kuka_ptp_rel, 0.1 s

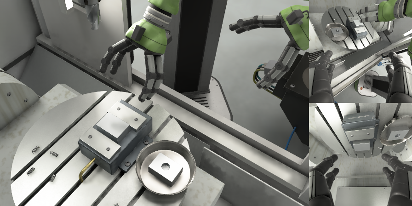R joints 4 -7 54 83 14 -123 -13, 567 -353 193, 40 -50 -77, 78 63 0, 103, tips 19 -61 147, 18 58 147, -18 65 146, -18 -64 147. L joints -9 31 38 52 107 -143 109, 583 -68 254, -12 -71 -69, -91 -20 36, 126, tips 18 74 147, 18 -74 147, -18 -74 147, -18 74 147. Torso joints 792. Camera 1076 -372 742, -62 10 -78, 16 99 1

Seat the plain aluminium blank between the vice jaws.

R: PTP_REL {A1 -0.03, A2 0.00, A3 0.52, A4 -0.29, A5 0.82, A6 -1.13, A7 0.65}
R: GRIP(102.7)
